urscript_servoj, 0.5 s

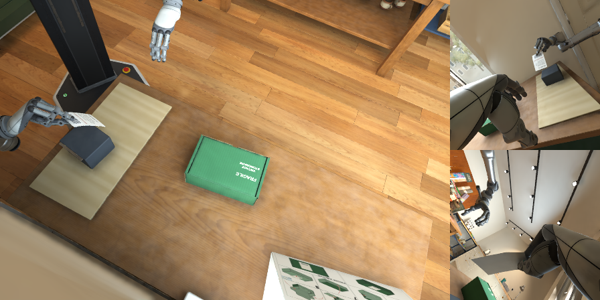R joints 24 31 -14 71 -37 61 57, 679 -192 221, 56 76 -33, -14 48 87, 0, tips 17 42 134, 18 54 135, 7 49 67, -11 47 60. L joints 84 77 -118 118 -53 -13 140, 548 175 191, 23 -25 -94, -65 68 -34, 81, tips 11 -2 134, 25 -99 135, 6 -100 135, -11 -100 132. Torso joints 752. Base. Camera 1293 -143 989, -34 32 -88, 56 82 9
servoj([0.4134, 0.5425, -0.2466, 1.2378, -0.6470, 1.0663, 0.9951]) # right
rq_move(255) # right
set_thumb([0.017, 0.042, 0.134]) # right
set_index([0.018, 0.054, 0.135]) # right
set_middle([0.007, 0.049, 0.067]) # right
set_ring([-0.011, 0.047, 0.060]) # right
servoj([1.4685, 1.3523, -2.0586, 2.0627, -0.9174, -0.2194, 2.4405]) # left
rq_move(55) # left
set_thumb([0.011, -0.002, 0.134]) # left
set_index([0.025, -0.099, 0.135]) # left
set_middle([0.006, -0.100, 0.135]) # left
set_ring([-0.011, -0.100, 0.132]) # left
set_torso([0.752])
set_base([0.000, 0.000, 0.0000])

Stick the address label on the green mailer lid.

servoj([0.4146, 0.5418, -0.2474, 1.2366, -0.6473, 1.0657, 0.9952]) # right
set_thumb([0.019, 0.056, 0.129]) # right
set_index([0.020, 0.043, 0.131]) # right
set_middle([0.007, 0.048, 0.068]) # right
set_ring([-0.011, 0.046, 0.060]) # right
servoj([1.4660, 1.3522, -2.0555, 2.0610, -0.9189, -0.2174, 2.4419]) # left
rq_move(53) # left
set_middle([0.006, -0.099, 0.135]) # left
set_ring([-0.011, -0.100, 0.131]) # left
set_base([0.022, 0.093, -0.0891])
